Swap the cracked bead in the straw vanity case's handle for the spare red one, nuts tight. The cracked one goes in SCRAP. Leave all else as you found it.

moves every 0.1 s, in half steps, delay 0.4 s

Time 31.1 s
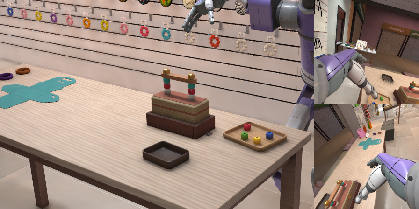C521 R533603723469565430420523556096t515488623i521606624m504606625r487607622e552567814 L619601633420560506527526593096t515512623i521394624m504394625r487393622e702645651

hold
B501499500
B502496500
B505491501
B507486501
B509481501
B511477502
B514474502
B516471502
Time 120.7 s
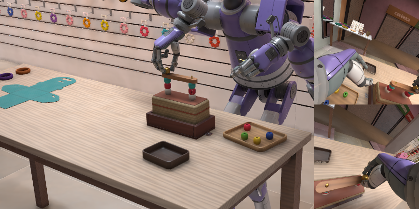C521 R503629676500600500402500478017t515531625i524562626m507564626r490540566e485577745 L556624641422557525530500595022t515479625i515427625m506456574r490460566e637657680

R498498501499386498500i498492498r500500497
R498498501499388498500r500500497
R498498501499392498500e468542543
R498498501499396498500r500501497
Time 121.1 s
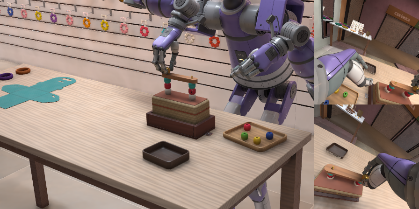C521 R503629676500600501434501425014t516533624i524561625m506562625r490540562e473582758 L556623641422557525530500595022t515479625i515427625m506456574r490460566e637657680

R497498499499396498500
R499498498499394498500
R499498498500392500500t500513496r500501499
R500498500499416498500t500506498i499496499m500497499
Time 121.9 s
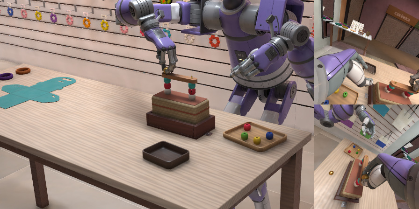C521 R502629676500600501575501433014t516533624i524561626m505562625r490542557e468600758 L555623641422557525530500595022t515479625i515427625m506456574r490460566e637657680

R500500500499590503500t500498500i500504500m500503500
R500502500500600500500t500495500i500506500m500504500r500499503
R502500499499602498500r500499506
R503500501499606498500i500502500m501502500e517446494
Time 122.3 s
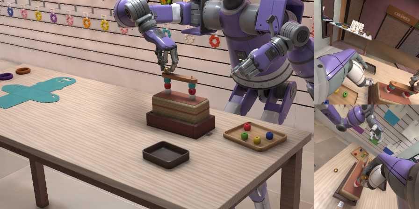C521 R502629676500600501573501432019t516530624i524563626m505564625r490541558e468599759 L555623641422557525530500595022t515479625i515427625m506456574r490460566e637657680

R503500501500606500500r500500505
R502498499500612500500
R501498497500614500500e554458433
R501500497500612500500t500504500i500495500m500496500
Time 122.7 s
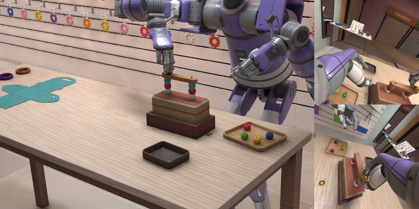C521 R503629676500600501503501400029t515526624i524569626m506568625r490540562e467588766 L556623641422557525530500595022t515479625i515427625m506456574r490460566e637657680

R502500499501614502500t500509500i500494500m500490500e571472422
R502500499501598502500t500509500i500494500m500495500
R502500499501560502500t500504500i500494500m500494500
R503502501502516499500i500497499m500496498
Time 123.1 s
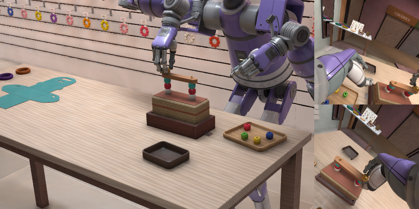C521 R503629676501600500429501429029t515525624i524569626m506569625r490540565e477579753 L555623641422557525530500595022t515479625i515427625m506456574r490460566e637657680

R501502502502474499500t501507497i499495498m499493497r500501498
R501502502500440500500t502513495i498494497m499492496r500500497
R501500502500412500500t501514496i499493498r500500497e447506560
R501500502501394497500t501509498i499495499m500494498r500500497
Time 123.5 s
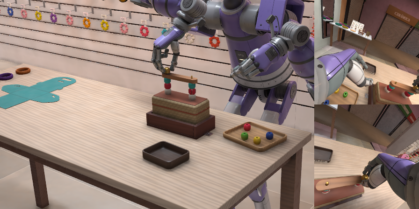C521 R503628676500600500402500478017t515531625i524562626m507563626r490540566e486577744 L556624641422557525530500595022t515479625i515427625m506456574r490460566e637657680

R501500502501390497500t500510497i499494498r500500497
R500500500499390498500t501512496i499493498m500492497r500500497e449540563
R500500500500392500500t501513496r500500497
R498500501499394498500r500501497
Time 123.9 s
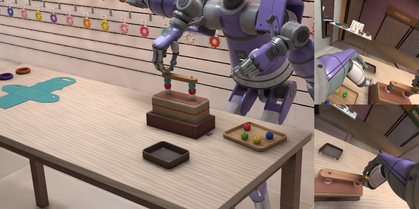C521 R503629676500600501424500435015t516532624i524562625m506562625r490540562e475579756 L556623641422557525530500595022t515479625i515427625m506456574r490460566e637657680

R498500501499398498500
R497500499497398499500
R499500498498396501500t500513496r500501499e507558461
R500500500500396500500
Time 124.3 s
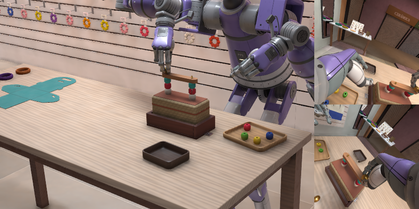C521 R503629676500600501494501400015t516532624i524562625m506562625r490540558e466589766 L555623641422557525530500595022t515479625i515427625m506456574r490460566e637657680

R500496500500424500500
R500494500498468501500r499501499
R501494502
hold
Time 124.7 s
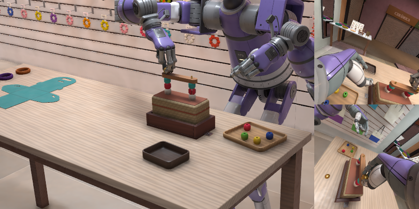C521 R502629676500600501564501423015t516532624i524562625m506562625r490542557e467600759 L555624641422557525530500595022t515479625i515427625m506456574r490460566e637657680

hold
hold
R500498500t500508498i499496499m500495498
Rt500501500i500499500m500499500
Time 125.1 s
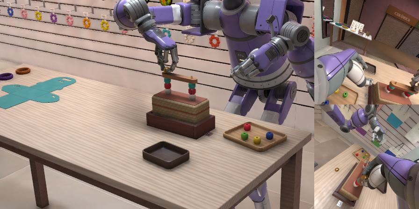C521 R502628676500600500581500441015t516532624i524562625m506562625r489543556e469601757 L556623641422557525530500595022t515479625i515427625m506456574r490460566e637657680

R500500500t500499500i500501500m500501500
R501502502500504500500t500499500i500502500m500502500
R501502502500524500500t500499500i500502500m500502500
R500502500502548499500t500498500i500503500m500503500
R500500500500576500500t500495500i500505500m500505500r500499503e481470543
R501502502500594500500r500499505
R503500501500602500500r501499505
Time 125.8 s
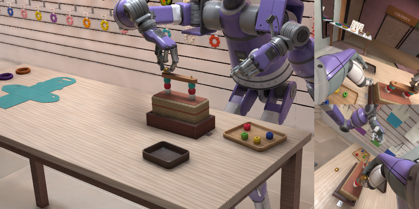C521 R502628676500600500580500440019t516530624i524563626m506563626r489543555e469601757 L555623641422557525530500595022t515479625i515427625m506456574r490460566e637657680

R503500501500604500500r501499506
R502500499500606500500r500499505
R502500499499610498500r500499504
R501500497499614498500e543456443
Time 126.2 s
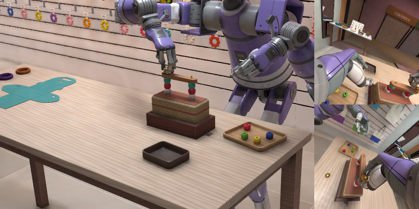C521 R502629676499600501532501405029t515525624i524568626m506568626r489542559e465594766 L555623641422557525530500595022t515479625i515427625m506456574r490460566e637657679

R501498497500614500500t500501500i500498500m500498500
R501498497501612502500t500506500i500494500m500494500e565468423
R502502499501610502500t500511500i500494500
R502500499501584502500t500505500i500493499m500494499e557486443
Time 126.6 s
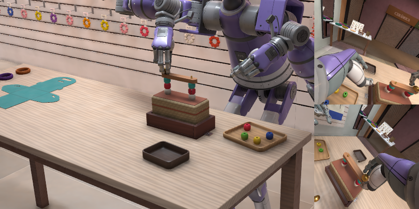C521 R503629676500600501466501406030t515525624i524569626m506569626r490541565e469587762 L555623641422557525530500595022t515479625i515427625m506456574r490460566e637657679

R503502501502546499500t500504500i500494500m500498499
R501502502502498499500t501504498i499497499m500496498e504488503
R501502502502460499500t501510496i498496498m500493497r500500498
R501500502500428500500t501514495i498494497m500492497r500500497
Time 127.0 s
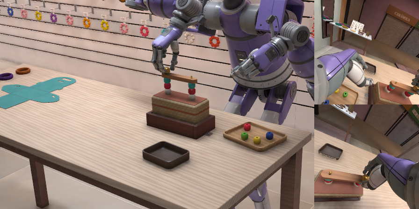C521 R503628676500600499405500469018t515531625i524563626m506564626r490540566e484580745 L556624641422557525530500595022t515479625i515427625m506456574r490460566e637657680

R501500502500402500500t501514496i499492498m500492497r500500497e439518566
R499498503500390500500t501512496i499493498r500500497
R499498503499388498500t501513496i499492498r500500497e441536574
R498500501499390498500r500500497
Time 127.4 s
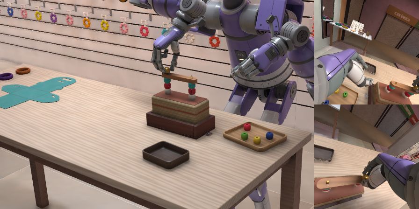C521 R503629676500600500406500467016t516532624i524562626m506563625r490540565e483578746 L556623641422557525530500595022t515479625i515427625m506456574r490460566e637657680

R498500501499394498500r500501497
R497498499500396500500r500501497
R497498499500398500500e490540503
R499500498499396498500
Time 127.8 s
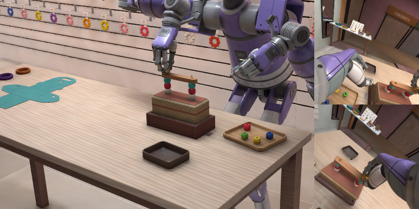C521 R503629676500600501454501411015t516533624i524561625m507563625r490540561e471584760 L556623641422557525530500595022t515479625i515427625m506456574r490460566e637657680

R499500498499392498500i498493498r500501499
R499498498500402500500
R500496500500442500500
R502496499
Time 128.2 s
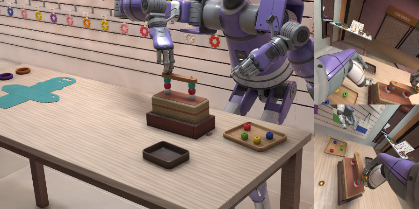C521 R502629676499600501529501404015t516533624i524561625m507563625r490541557e466593766 L556623641422557525530500595022t515479625i515427625m506456574r490460566e637657680

R500496500i499494498r500501499
Rt500509497i500496498m499495498
R500500500
hold
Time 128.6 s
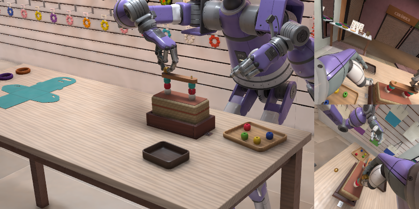C521 R502628676500600500580500440015t516532624i523561625m507562625r490542556e469600757 L555624641422557525530500595022t515479625i515427625m506456574r490460566e637657680

R498494501i499496499
R495474498
R487468491500504500500
R467498478500516500500
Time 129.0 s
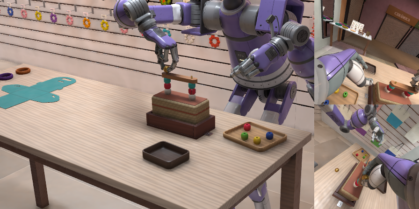C521 R502628676500600500580500440015t515532624i524561625m506562625r490543555e469600757 L556623641422557525530500595022t515479625i515427625m506456574r490460566e637657680

R447534466500528500500
R438558461500534500500
R441570462500538500500
R450582467500538500500t501512497i499495499m500494498e496528504
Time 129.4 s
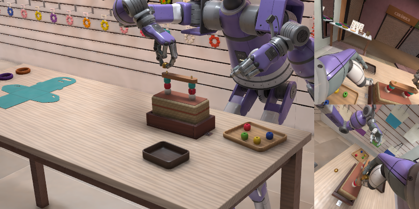C521 R500623675500600500579500438015t515532624i524561625m506562625r490543555e470598756 L556623641422557525530500595022t515479625i515427625m506456574r490460566e637657680

R460588473499536503500t501513496i499494498m500493497
R468596480499536503500t501514496i499493498
R478602486498534501500
R484600490498532501500
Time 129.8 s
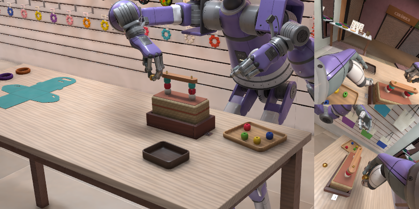C521 R489634668500600501563500422015t515532624i524561625m506562625r490543555e469603755 L555623641422557525530500595022t515479625i515427625m506456574r490460566e637657680

R488592493500530500500e498534510
R493572495500522500500e501524502
R496554497498512501500e501518502
R499546498t500510497i499495498m500494498
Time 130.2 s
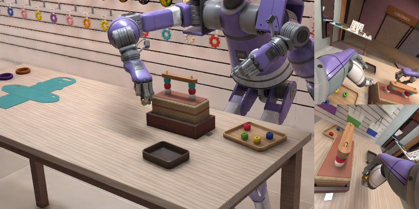C521 R482657663500600501538501407014t515533624i524561625m506562625r490543555e468613758 L556624641422557525530500595022t515479625i515427625m506456574r490460566e637657680

R498536501t500506499i499497499m500497499
R500518500500500500500t500502500i500499500m500499500
Rt501500500i500501500m500501500
Rt500499500i500501500m500501500
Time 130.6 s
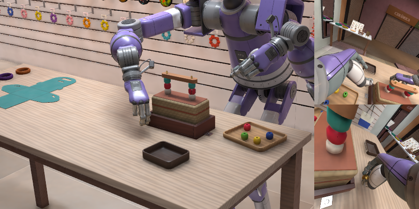C521 R480672662500600500525500403014t515533624i524561625m506562625r490543555e469618758 L556623641422557525530500595022t515479625i515427625m506456574r490460566e637657680

R500500500i500502500m500502500
Rt500498500i500503500m500503500
Rt500493500i500508500m500507500r500499502
Rr500499505
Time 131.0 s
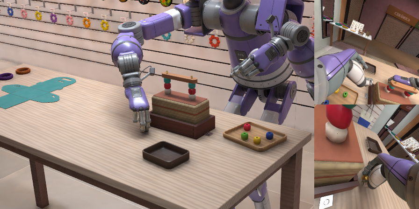C521 R480675662500600500525500403018t515531624i524562625m506564626r490543555e469619758 L556623641422557525530500595022t515479625i515427625m506456574r490460566e637657680

Rt500495500r500499506
Rr500499505
Rr500499505
Rt500499500i499501500r500498504
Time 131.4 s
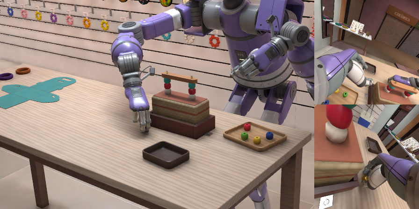C521 R480675662500600500525500403028t515526624i524568625m506569626r490543557e469619758 L556623641422557525530500595022t515479625i515427625m506456574r490460566e637657680

Rr500499503
hold
hold
R500476500t500499500i500501500m501501500
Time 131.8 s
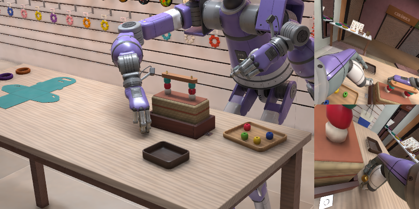C521 R480675662500600500525500403033t515523624i524571625m506571626r490541564e469619758 L556623641422557525530500595022t515479625i515427625m506456574r490460566e637657680

R500450500500502500500
R500432500500508500500
R500422500500516500500
R500408500500524500500e494440505
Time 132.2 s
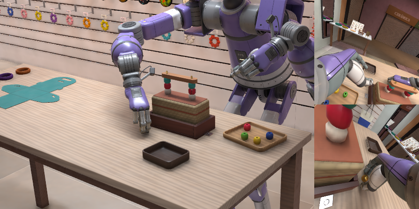C521 R480674662500600500525500403035t515522624i523572625m506572626r490540566e469618758 L555624641422557525530500595022t515479625i515427625m506456574r490460566e637657680

R500402500500532500500
R500400500500536500500
R504406500502536499500
R514414502502538499500
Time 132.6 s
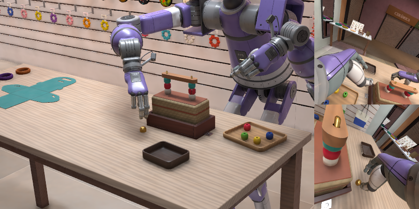C521 R480657662500600500514500401036t515522624i523572625m507572626r490540566e467609759 L555623641422557525530500595022t515479625i515427625m506456574r490460566e637657680

R527426505500538500500e513440496
R538442506500536500500e517446489
R549448509500536500500
R563458511500538500500
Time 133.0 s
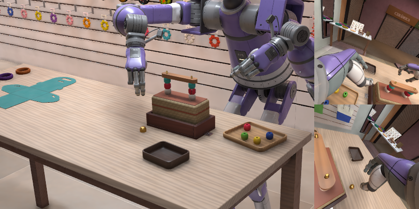C521 R480639662500600501490501400036t515522624i523572625m507572626r490540566e468599759 L555623641422557525530500595022t515479625i515427625m506456574r490460566e637657680

R573472513500536500500
R585480514500534500500
R590488516500534500500
R576494514500528500500e539470467
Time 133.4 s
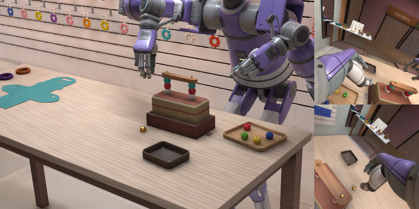C521 R492625664500600500460500408036t515522624i523572625m507572626r490540566e472586756 L555623641422557525530500595022t515479625i515427625m506456574r490460566e637657680

R552500510502520499500
R528502506
hold
R500500500
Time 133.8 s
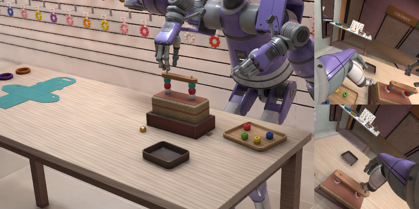C521 R509622667500600499440499420036t515522624i523572625m507572626r490540566e480579749 L556624641422557525530500595022t515479625i515427625m506456574r490460566e637657680

hold
R500502500
R499516498
R499532498
R499538498
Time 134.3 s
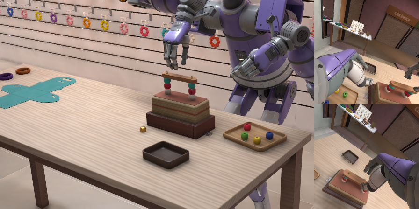C521 R512623668500600500436500423036t515522624i523572625m507572626r490540566e482578747 L556623641422557525530500595022t515479625i515427625m506456574r490460566e637657680

R500536500t500502500i500498500m500498500
R500532500t501506499i500497500m499496499
R500528500t500502500i500498500m500498500
R500518500
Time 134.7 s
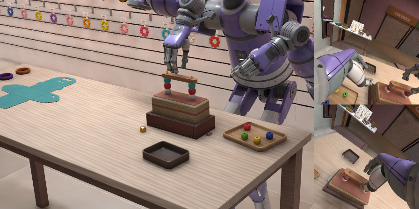C521 R512628667500600501436501423036t515522624i523572625m507572626r490540566e481581747 L556623641422557525530500595022t515479625i515427625m506456574r490460566e637657680

hold
Rt500499500
Rt500502500i500497500m500496500
Rt500508500i500492500m500491500
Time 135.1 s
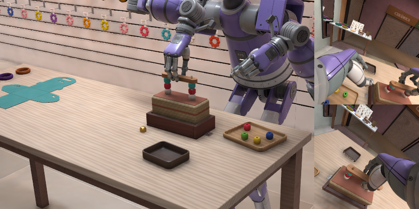C521 R512634667500600500436500423031t515525624i523570625m507570626r490540566e481584746 L556623641422557525530500595022t515479625i515427625m506456574r490460566e637657680

Rt500504500i500496500m500497499
Rt500507498i500497499m499496498r500500499
R500498500t501513496i499494498m499494497r500500497
Rt502520493i499491497m499490496
Rt502518494i499491497r500500497
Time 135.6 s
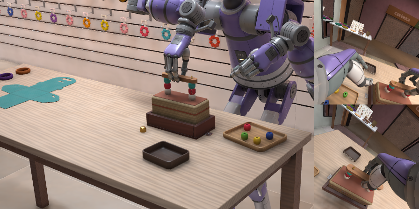C521 R512634667500600500436500423021t515529624i523565626m507565626r490540566e481584746 L556623641422557525530500595022t515479625i515427625m506456574r490460566e637657680

Ri499490497r500500497
hold
Rr500500497
R500502500
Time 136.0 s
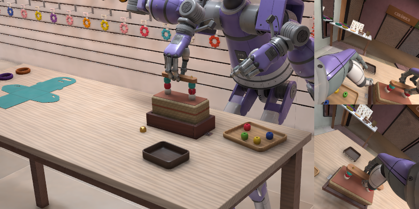C521 R512633667500600500436500423018t515531623i523564625m506564625r490540563e481584746 L556623641422557525530500595022t515479625i515427625m506456574r490460566e637657680

Rr500501497
R500500500
R500496500 L496500502
R500484500r500501499e504486503 L481506512500502500500
R500470500e505476506 L460512522500504500500
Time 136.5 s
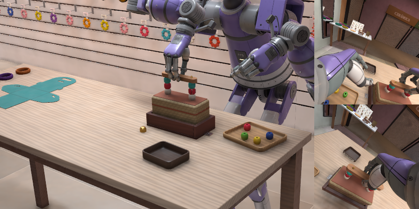C521 R512634667500600500436500423018t515531623i523564625m506564625r490540559e481584746 L556623641422557525530500595022t515479625i515427625m506456574r490460566e637657680

R500462500e506480504 L439520535500504500500
R500462500t501518494r500501499e504484504 L426524544500504500500
R500462500 L420526546500506500500
R498460501 L422526545500506500500
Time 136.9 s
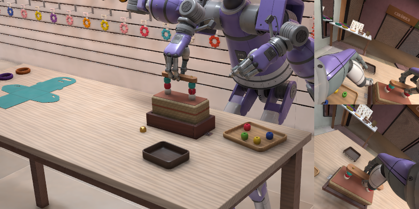C521 R512631667500600500436500423018t515531623i523564625m506564625r490542557e481581747 L553624643422557526531500595022t515479625i515427625m506456574r490460566e635658680

R494464505 L439520535500504500500
R486468512 L457514526500504500500
R469476527 L478506513
R450486543 L491502504
